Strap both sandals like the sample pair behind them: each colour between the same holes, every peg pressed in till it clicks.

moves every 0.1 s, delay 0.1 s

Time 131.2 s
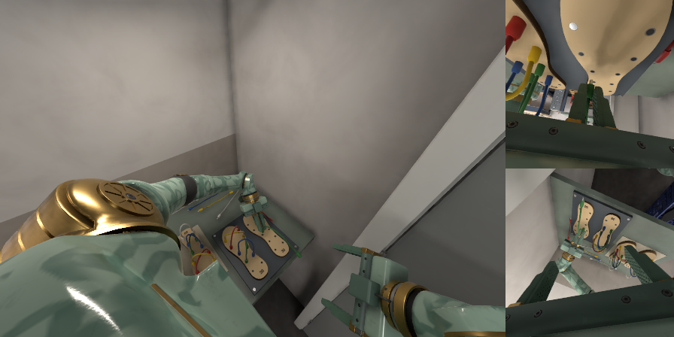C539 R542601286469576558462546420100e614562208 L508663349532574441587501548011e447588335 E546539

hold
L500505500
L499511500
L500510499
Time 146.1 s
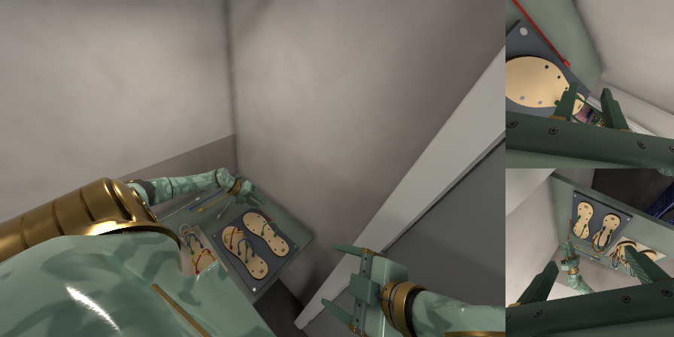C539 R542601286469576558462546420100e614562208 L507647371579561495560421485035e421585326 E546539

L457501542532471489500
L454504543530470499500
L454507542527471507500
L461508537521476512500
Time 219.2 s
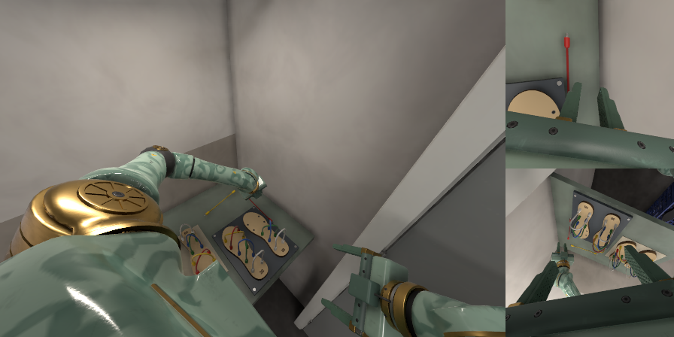C539 R542601286470576558462546420100e614562208 L504651390521585548583458538026e434569342 E546539

L479516522510496522500
L482515518507497520500
L484515515506497518500
L486516512506497516500
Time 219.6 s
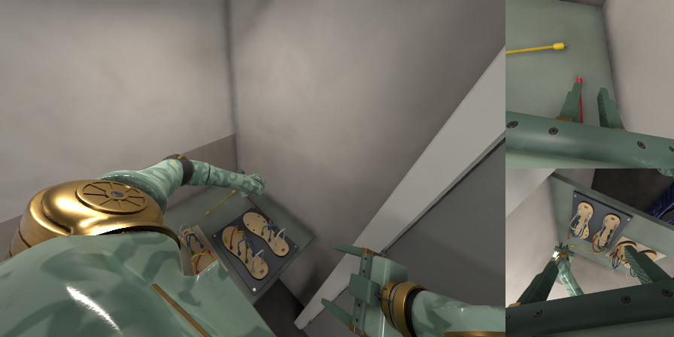C539 R542601286470576558462546420100e614562208 L494658401490578562591482537026e445575342 E546539

L489516509505498514500
L492516505504498512500
L496511501503499507500
hold
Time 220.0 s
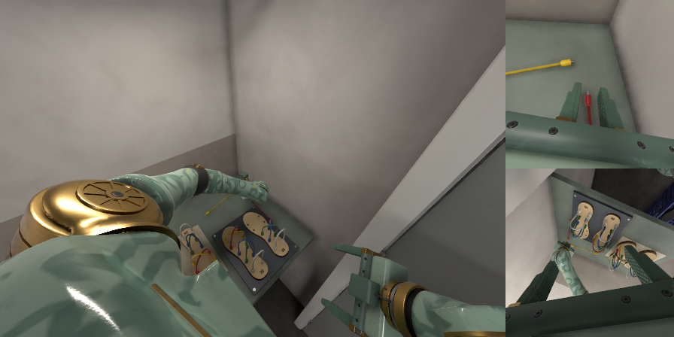C539 R542601286469576558462546420100e614562208 L489664406470568568592500540026e456582340 E546539

hold
hold
hold
hold
hold
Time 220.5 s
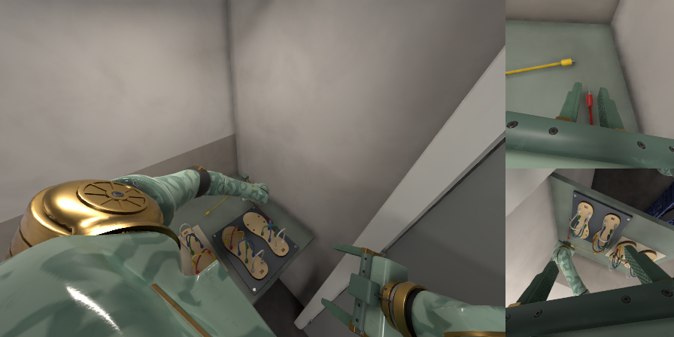C539 R542601286469576558462546420100e614562208 L489665406470567568592500540026e457583339 E546539

L500500499
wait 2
L503511500
L504522501
L504522500
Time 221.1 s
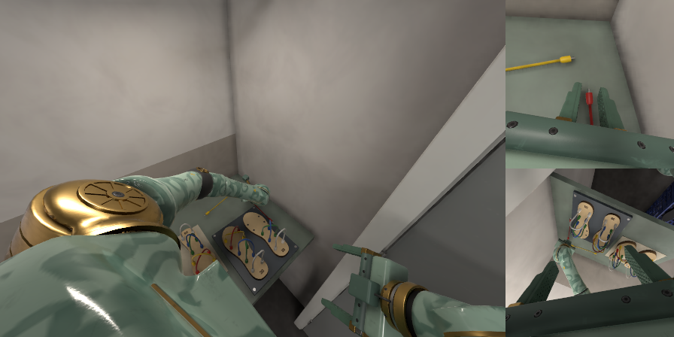C539 R542601286469576558462546420100e614562208 L490668406470567568592500540026e459584338 E546539

L502516500
L500511499
L499507499
L499503499
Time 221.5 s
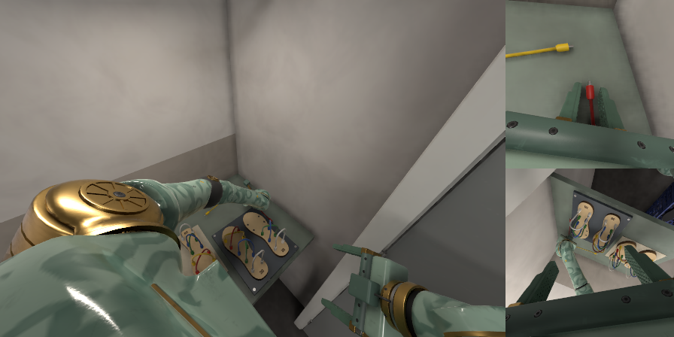C539 R542601286469576558462546420100e614562208 L490675406470567568592500540026e466589335 E546539

L500502500
hold
L500502500499501500474
hold
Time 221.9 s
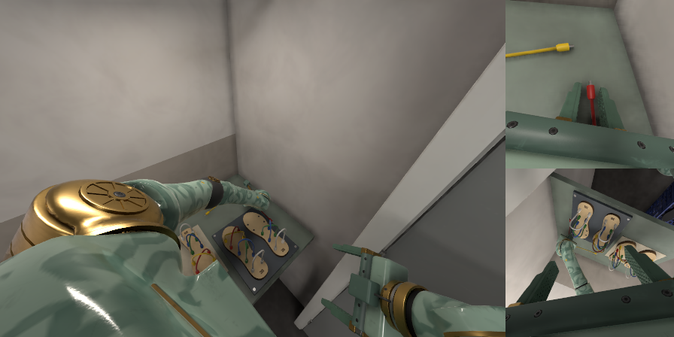C539 R542601287469576558462546420100e614562208 L490675407470567568592500540026e467589334 E546539

hold
hold
hold
hold
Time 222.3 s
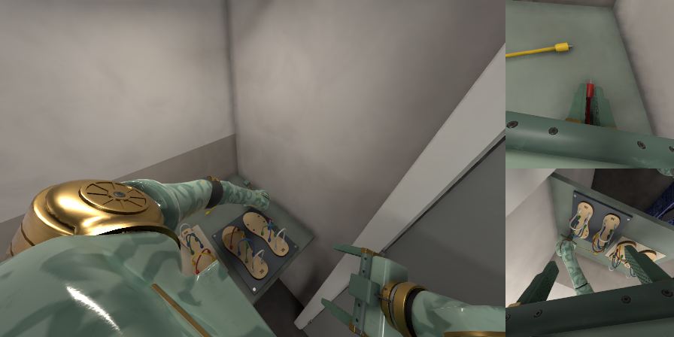C539 R542601286469576558462546420100e614562208 L490675407471567568592500539012e466589335 E546539

hold
hold
L499494499
L499483500e484487512
L497467501499500499500e473478518
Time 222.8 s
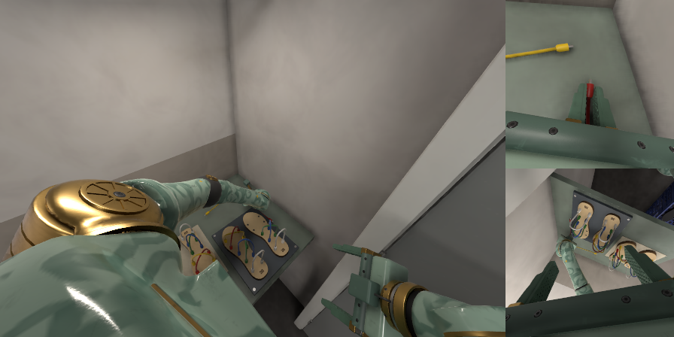C539 R542601286469576558462546420100e614562208 L490673406471567568592500539011e465588335 E546539

L494456500497499499500e467473518
L488450500492500499500e461466517
L481450500485500498500
L476460497478497496500
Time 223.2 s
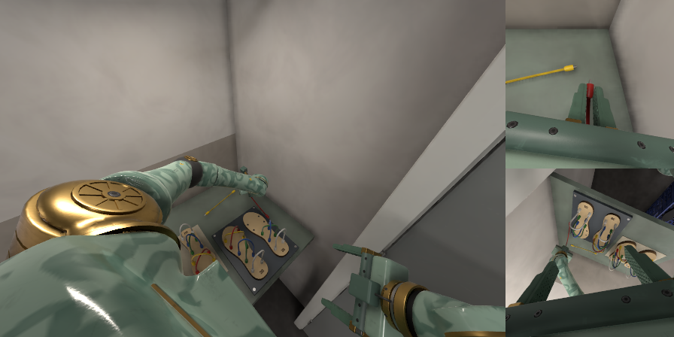C539 R542601286469576558462546420100e614562208 L486655406472573562592502539011e451577342 E546539

L476472494474492493500
L480485489474483490500
L486493484475475487500
L492500479477470483500
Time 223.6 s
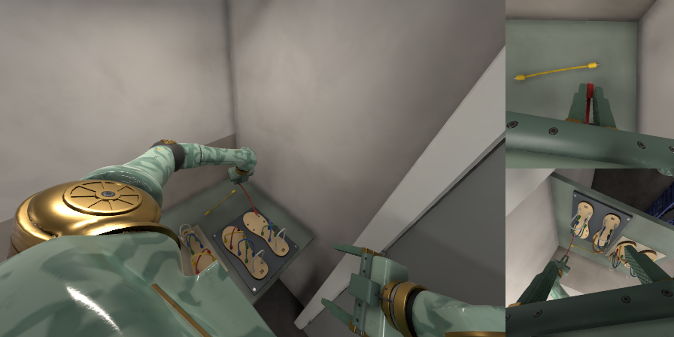C539 R542601286469576558462546420100e614562208 L477645402475593527584507553011e440566345 E546539

L497504476480468479500
L502508470484468476500
L508512465487469473500
L514515460490476471500
